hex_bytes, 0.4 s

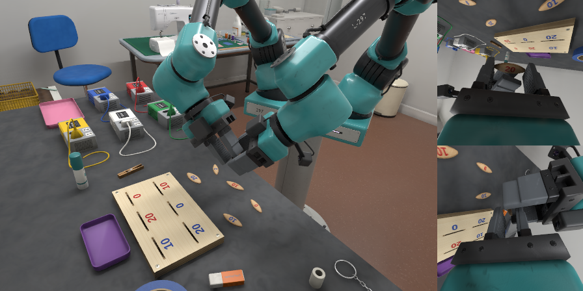R 36 323 492, 60 69 -40, 68 -71 -20, 22. L 57 329 492, -68 71 19, -16 11 -98, 55. Camera 474, 2 53 85, 100 -4 0

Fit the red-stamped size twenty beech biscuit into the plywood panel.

80C7FE801800800800FFF800800800800800800845
